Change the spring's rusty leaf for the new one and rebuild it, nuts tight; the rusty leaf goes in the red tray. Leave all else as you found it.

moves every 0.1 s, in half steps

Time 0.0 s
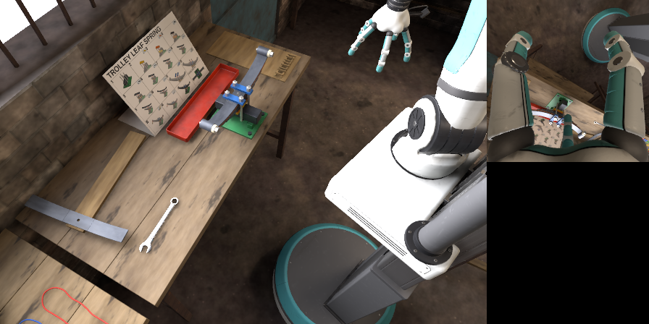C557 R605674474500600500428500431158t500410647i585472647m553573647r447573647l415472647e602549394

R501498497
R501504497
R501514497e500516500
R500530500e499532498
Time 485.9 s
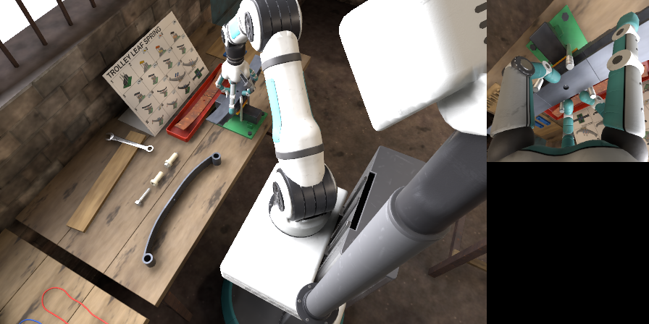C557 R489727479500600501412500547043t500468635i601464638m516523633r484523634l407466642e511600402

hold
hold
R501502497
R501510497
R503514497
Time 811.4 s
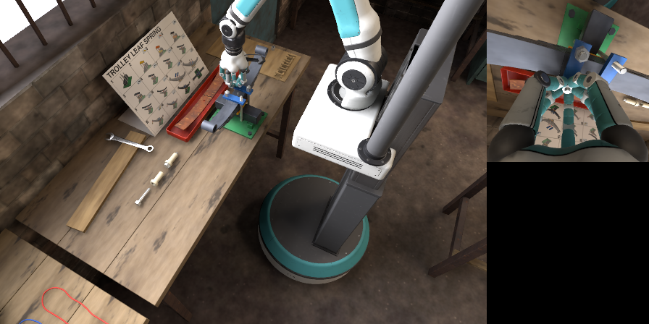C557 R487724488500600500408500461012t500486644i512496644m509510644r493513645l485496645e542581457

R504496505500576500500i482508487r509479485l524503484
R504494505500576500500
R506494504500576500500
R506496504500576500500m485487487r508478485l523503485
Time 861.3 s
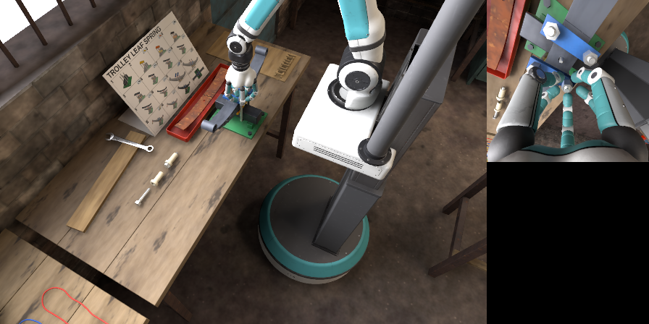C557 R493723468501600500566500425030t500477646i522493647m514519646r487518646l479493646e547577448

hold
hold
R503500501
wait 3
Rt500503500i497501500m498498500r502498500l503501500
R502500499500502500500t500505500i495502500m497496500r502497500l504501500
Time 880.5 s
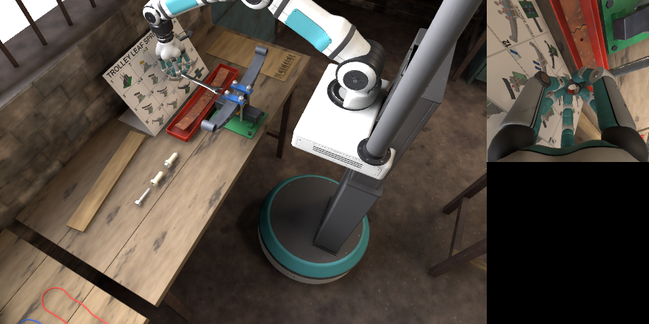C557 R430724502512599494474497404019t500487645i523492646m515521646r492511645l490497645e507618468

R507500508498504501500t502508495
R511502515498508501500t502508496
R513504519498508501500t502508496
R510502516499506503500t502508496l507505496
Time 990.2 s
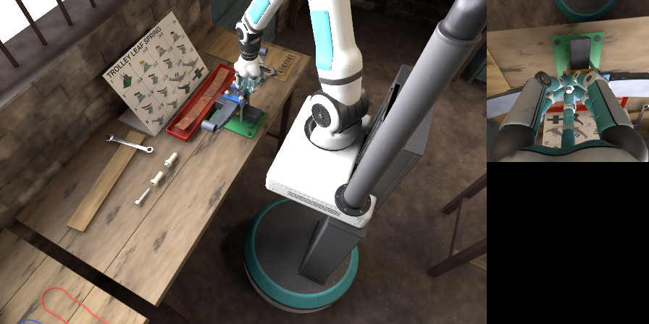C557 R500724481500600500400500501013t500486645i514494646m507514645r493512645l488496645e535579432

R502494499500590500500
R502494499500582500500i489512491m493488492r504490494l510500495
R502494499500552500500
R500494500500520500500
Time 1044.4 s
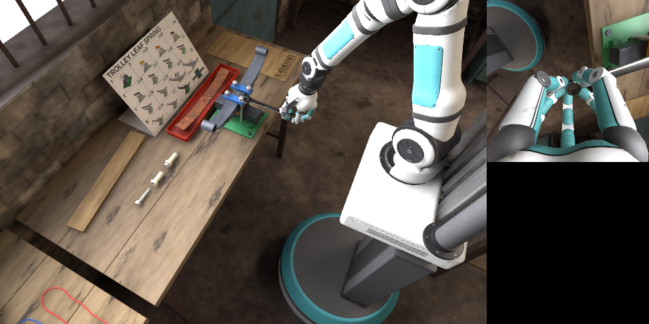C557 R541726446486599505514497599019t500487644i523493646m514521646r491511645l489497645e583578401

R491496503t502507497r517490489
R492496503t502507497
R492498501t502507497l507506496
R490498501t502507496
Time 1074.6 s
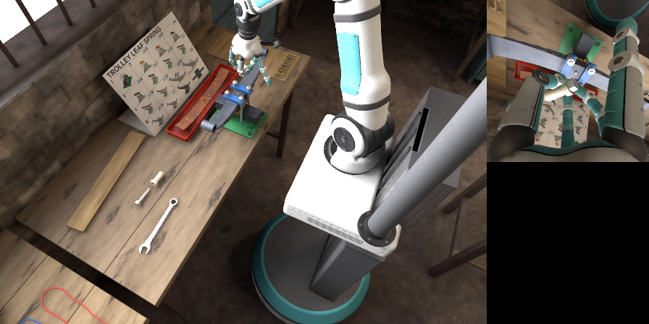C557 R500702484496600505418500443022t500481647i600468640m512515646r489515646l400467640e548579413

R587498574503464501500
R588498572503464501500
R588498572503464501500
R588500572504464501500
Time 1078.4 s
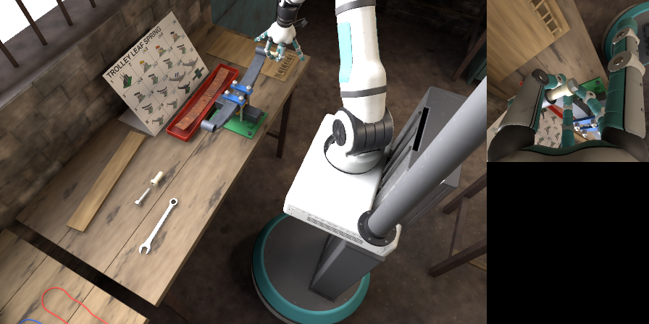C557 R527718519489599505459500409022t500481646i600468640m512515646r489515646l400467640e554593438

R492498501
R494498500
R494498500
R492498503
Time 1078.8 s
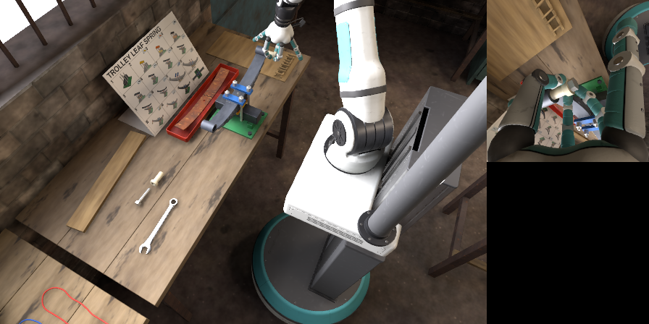C557 R526718520489599505459500409022t500481646i600468640m512516646r489515646l400467640e554593439

R492496503
R494496500
R497498499
hold
hold
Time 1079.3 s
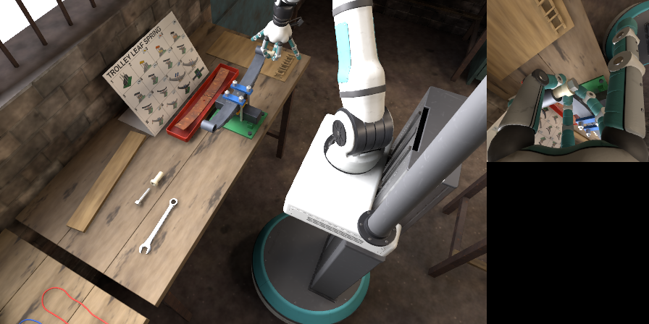C557 R524718521489599505459500409022t500481646i600468640m512515646r489515646l400467640e553594439

Rt500510495m497493497r504493496
Rt500502499m499498499r501498499
Rt500499500m500501500r499500500
Rr499500500
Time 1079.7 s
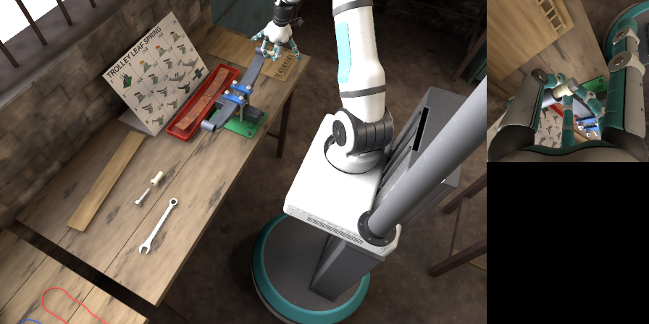C557 R524718521489599505459500409025t500479647i600468640m512517647r489516647l400467640e553594439

Rt500500499m501501500r499501500
Rt500500499
Rt500497499m503503499r498503499
Rt500492500i505498496m504506500r495507500l495498496
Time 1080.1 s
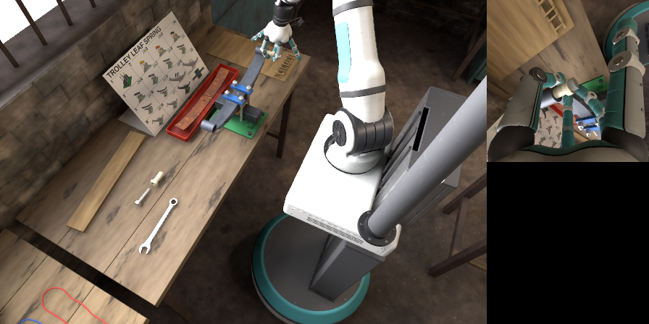C557 R524718521489599505459500409029t500478646i600468640m514518646r488518646l400467640e553594439

Rt500489500i507498495m506508500r493509500l494498495
Rt500490501i507498495m505508501r494508501l494498495
Ri507498494l492498494
Ri506498495l492498493
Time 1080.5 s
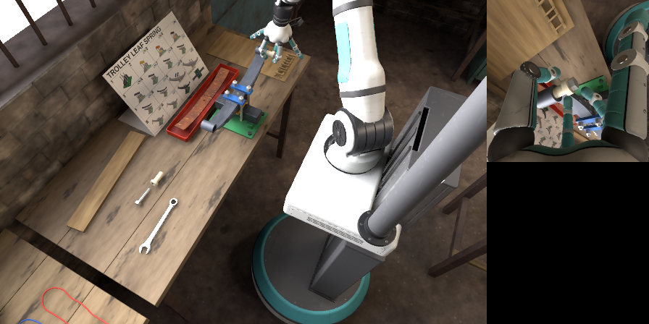C557 R524718521489599505459500409049t500467647i607465634m519526647r481526647l392465634e553594439

Ri504499497
R508498493i506498494r499501500
R518498490i504499496
R525498487
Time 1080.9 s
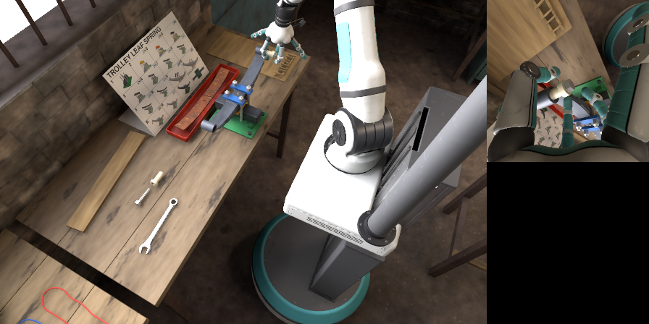C557 R527718519489599505459500409051t500466647i612464630m519527647r480527647l388464630e554593439

R526496485
R521496480
R511498477
R502498474
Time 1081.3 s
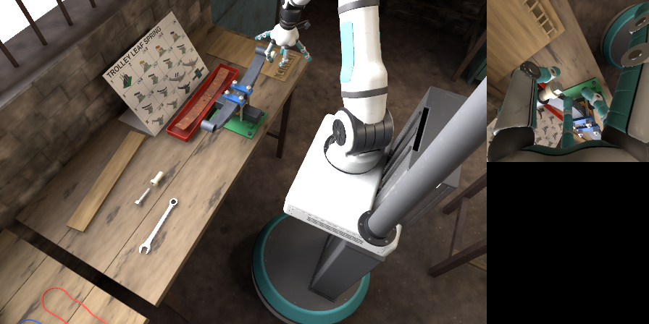C557 R530718515489599505459500409051t500466647i613464629m519527647r480527647l388464629e556591436

R493496473
R488496472
R489496474
R494496483
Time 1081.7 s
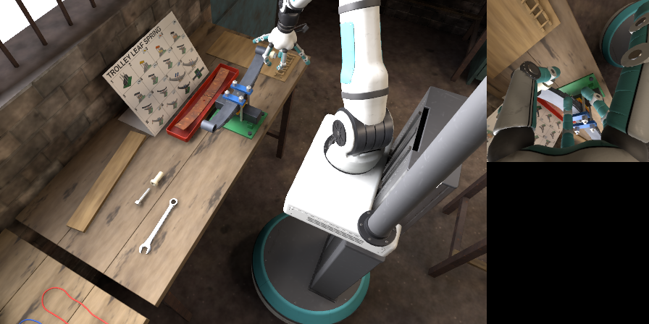C557 R528717510489599505459500409051t500466647i613464629m519527647r480527647l388464629e555588433

R499498490
hold
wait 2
R500498500
R494498502
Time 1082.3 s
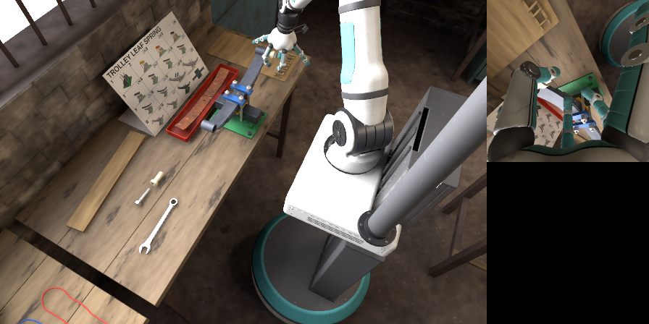C557 R527717510489599505459500409051t500466647i613464629m519527647r480527647l388464629e555588433

R492498503
R492498503
R492498503
R492498503
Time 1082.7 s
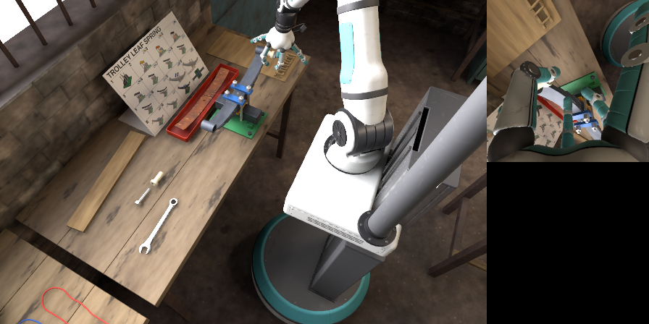C557 R526717511489599505459500409051t500466647i613464629m519527647r480527647l388464629e554589433

R491498503
R491498503
R491498505
R493498504
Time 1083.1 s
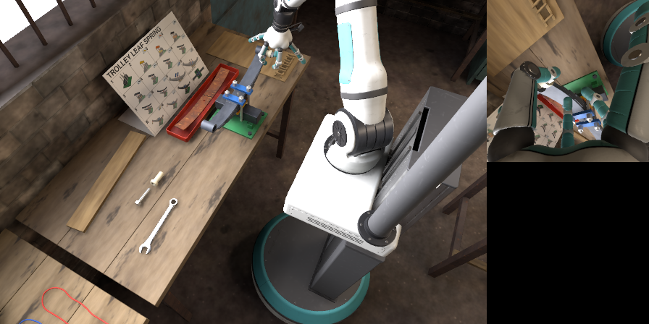C557 R523717512489599505459500409051t500466647i613464629m519527647r480527647l388464629e553590434

R492498503
R492498503
R494498502
hold
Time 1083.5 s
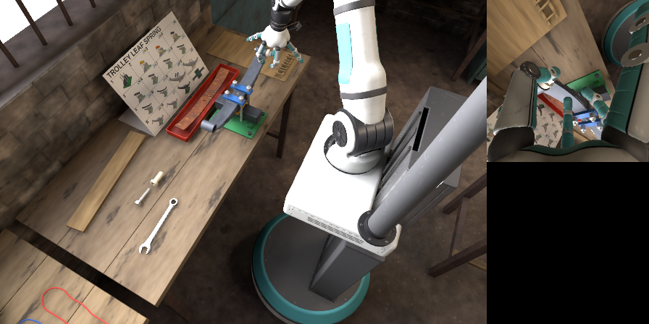C557 R522717513489599505459500409051t500466647i613464629m519527647r480527647l388464629e552590435

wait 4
R499498498
hold
hold
hold
Rt500500499
hold
hold
Rt500501500
R503498497
R514496491
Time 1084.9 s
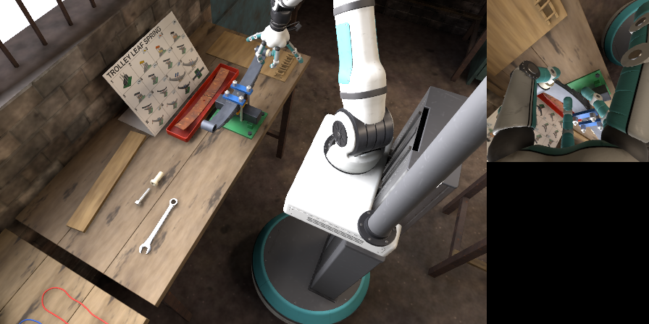C557 R522717513489599505459500409051t500467646i613464629m519527647r480527647l388464629e552590435

R523490488
R520462489t500500501
R504438488500502500500
R473442465499514498500
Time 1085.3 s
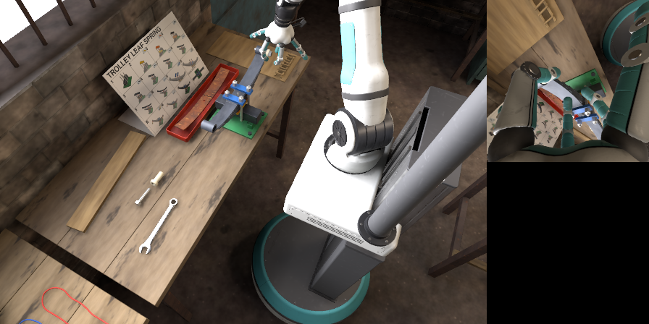C557 R525710511489599505458500409051t500467647i613464629m519527647r480527647l388464629e555586430

R443460437499526498500t500499500
R422480419499534498500
R415494413497540497500
R415502411497542497500
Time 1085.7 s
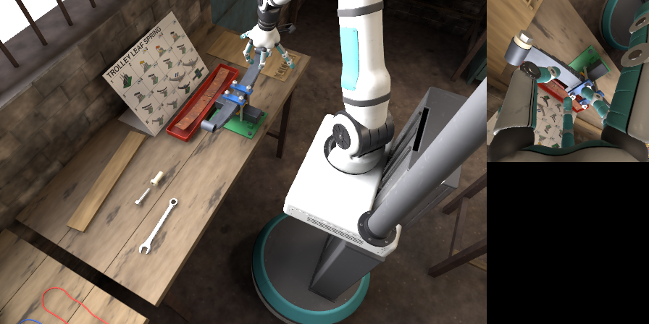C557 R509705495493599507437501422051t500466647i613464629m519527647r480527647l388464629e550581419

R415502411497540499500
R414500409496540501500
R415500411496542501500
R415502411496542499500
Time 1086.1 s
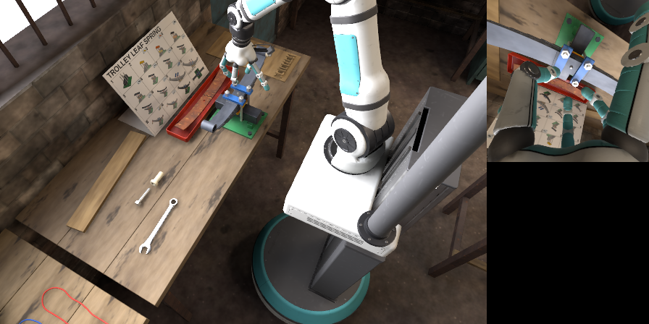C557 R489705476496600507416500446051t500466647i613464629m519527647r480527647l388464629e544579411

R415502411496540499500
R415502411496540499500
R415500413496540501500
R415500413496542501500
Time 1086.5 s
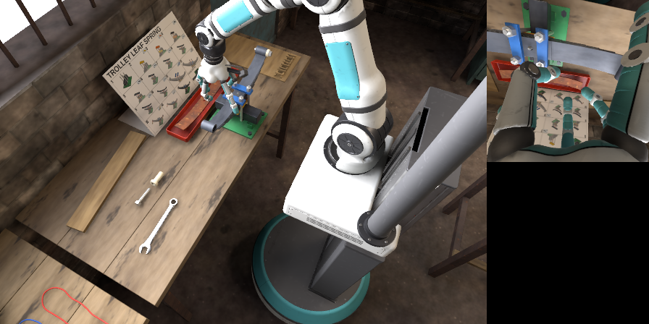C557 R470706456499600506404500474051t500466647i613464629m519527647r480527647l388464629e535580405

R415500413496542501500
R415502411496540501500
R415502413496540501500
R417500412496542501500
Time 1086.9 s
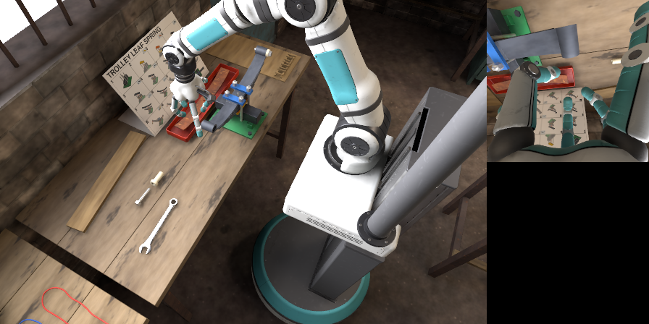C557 R450707437501600504400500505051t500466647i613464629m519527647r480527647l388464629e525584400

R415500413496542501500
R415500413496540501500
R416504415497540503500
R418518416497540503500
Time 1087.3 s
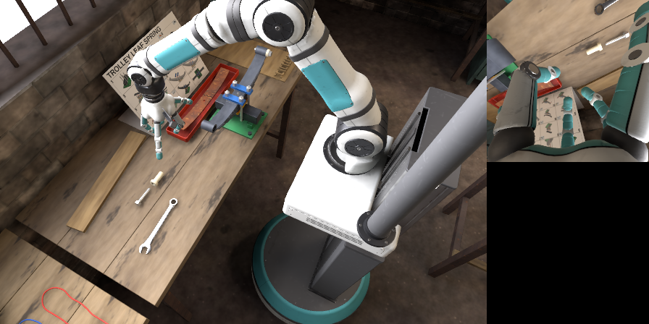C557 R431707417501600502407500536051t500466647i613464629m519527647r480527647l388464629e514590395

R425536422495536504500
R438566437497530503500
R457592455499522503500
R477612476499512503500
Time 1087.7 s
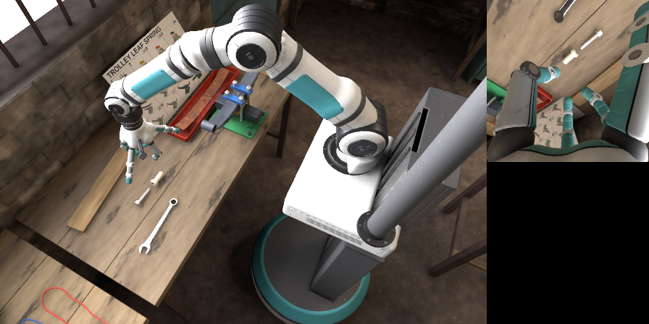C557 R416722402501600501417500556051t500466647i613464629m519527647r480527647l388464629e501603390

R494618494
R503612501
R503598503499500503500
R503574503
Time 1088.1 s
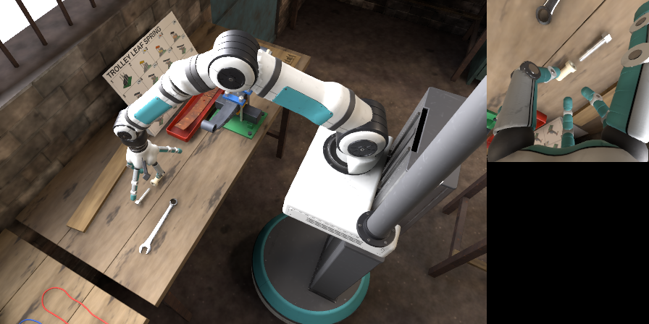C557 R415746401501600500419500558051t500466647i613464629m519527647r480527647l388464629e492617391

R505546502
R505520502
hold
hold
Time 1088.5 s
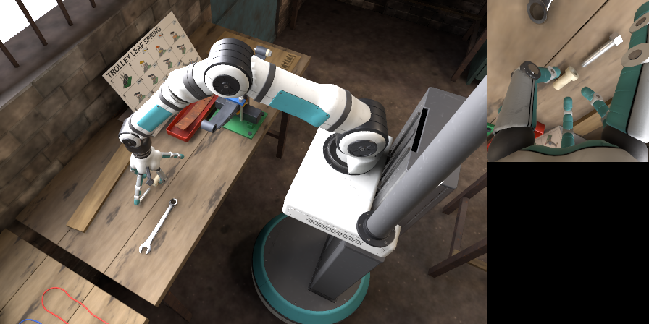C557 R415753401500600500419500558051t500466647i613464629m519527647r480527647l388464629e490620391

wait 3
R503498503
R504498505
R503498503
hold
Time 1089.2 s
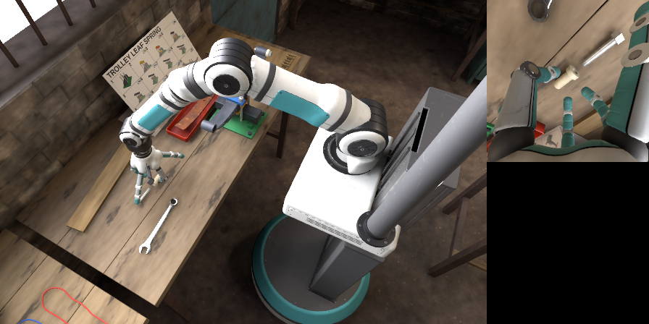C557 R415753402500600500419500558051t500466647i613464629m519527647r480527647l388464629e490620392

hold
R503512501
R504524501
R504528501
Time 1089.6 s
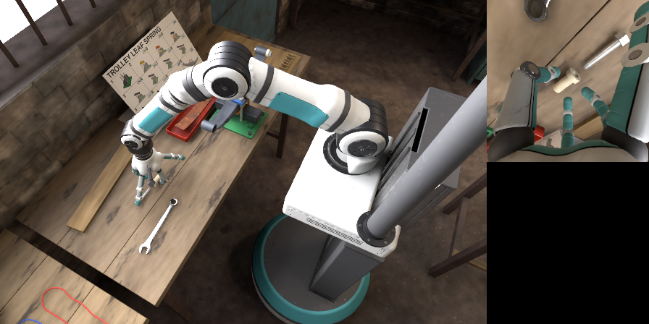C557 R416756402500600500419500558051t500466647i613464629m519527647r480527647l388464629e489622392

R503524501
R503522501
R503516501
hold
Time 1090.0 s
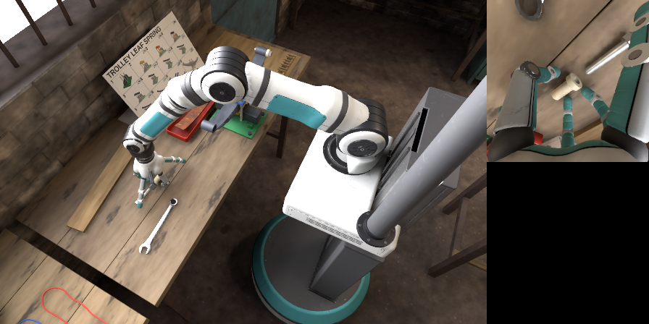C557 R416761402500600500419500558051t500466647i613464629m519527647r480527647l388464629e487626392

R503500501
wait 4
R502500499
hold
R504498501
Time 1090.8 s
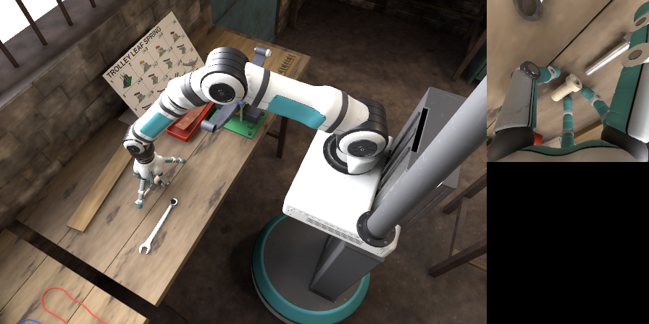C557 R415762402500600500419500558051t500466647i613464629m519527647r480527647l388464629e487626392

hold
Rt500502500m499498500r501498500
Rt500506500m497495500r503495500
hold
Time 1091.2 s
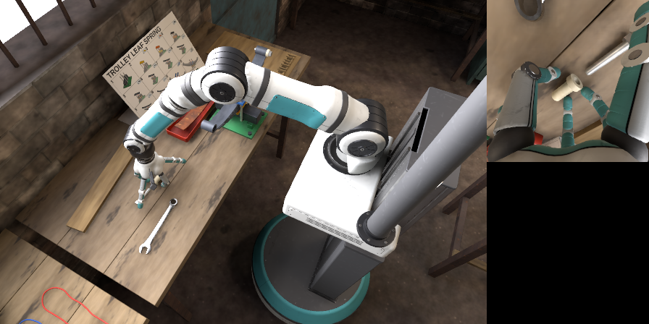C557 R416761402500600500419500558048t500468647i613464629m519526647r481526647l388464629e487626392

Rt500506500m496495500r503496500
Rt500506500m496495500r504495500
Rt500506500m496495500
Rt500506500m496495500r504495500
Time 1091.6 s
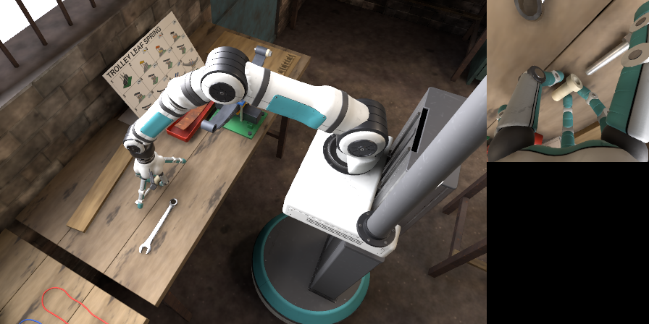C557 R416761402500600500419500558033t500476647i613464629m514520647r485520647l388464629e487626392

Rt500506500m496495500r504495500
Rt500506500m496495500r504495500
Rt500506499m496494499r504495499
Rt500502499m499497499r501498499
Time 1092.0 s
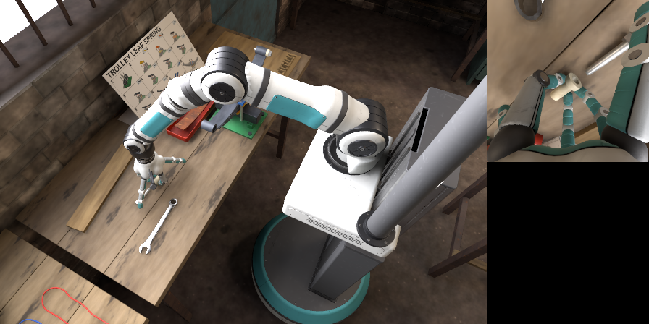C557 R416761402500600500419500558022t500481648i613464629m511516648r489516648l388464629e487626392

Rt500507496i498500502m496494496r503494496l502500502
Rt500513493i494501505m494490494r506490494l505501504
Rt500517490i494502505m493488492r507488492l506502505
Ri494502505m496491495r506488493l506502505
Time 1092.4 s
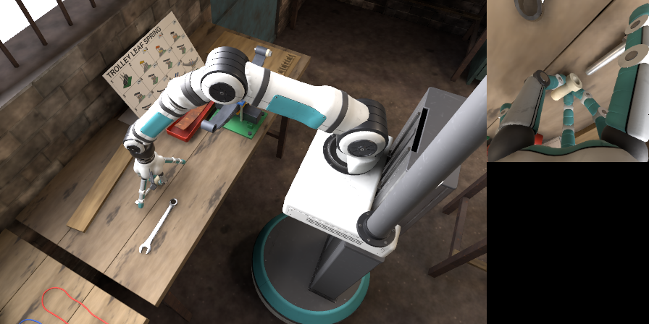C557 R416761402500600500419500558017t500483646i609465633m507513645r491515646l392465633e487626392

Ri494502505m497491495r506488493l506502505
Ri494502505m498491496r505488494l506502505
Ri494502504l506502504
Ri494502504r504487494l506502504
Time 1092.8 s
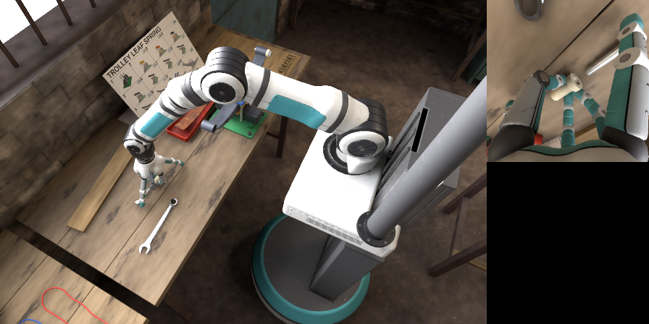C557 R416761402500600500419500558016t500483646i602467638m507513645r491515646l398467638e487626392

Ri494502504m499490495l506502504
Ri493502504l507502504
Ri493502504l507502504
hold
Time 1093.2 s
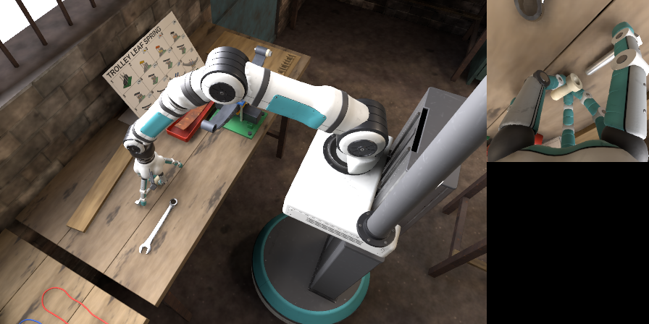C557 R416761402500600500419500558016t500483646i594469643m507513645r491515646l406469643e487626392

R503496501i496502502m500490496r503486493l504502502
R503490501
R503482501i497501501l503501501
R503470501
